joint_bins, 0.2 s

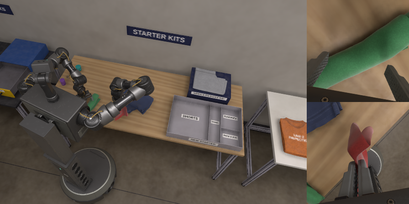R joints 107 31 -119 135 -66 -3 32, 380 -221 221, -1 -1 -100, -36 -93 1, 4. L joints 88 13 -127 121 -58 -26 68, 380 130 81, 10 -3 -99, 81 -58 10, 96. Torso joints 834. Base. Camera -404 -833 1681, 54 23 -81, 44 -89 5

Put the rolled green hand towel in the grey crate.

128 128 128 128 128 128 128 13 128 127 128 126 130 132 98 223 128 128 128 128
